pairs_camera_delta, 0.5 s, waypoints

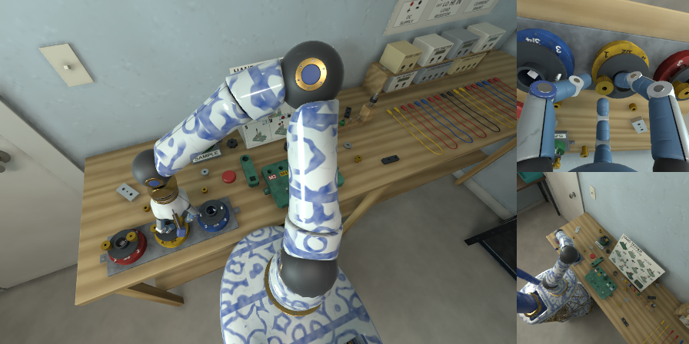R -231 134 629, -11 56 82, -99 -6 -9, 36, tips 0 -26 147, 22 13 146, -22 13 147. Base. Head -22 55. Camera 676, 0 -57 -82

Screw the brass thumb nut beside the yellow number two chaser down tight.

position x=-2 y=+2 z=+6 rotation rx=+0.1 ry=-22.1 rz=-31.5 grip=-1 thumb thumb_x=+0 thumb_y=+0 thumb_z=+1 index index_x=+0 index_y=+0 index_z=+0 middle middle_x=+0 middle_y=+0 middle_z=+0 | base forward=+0 left=+0 turn_left=+0.0
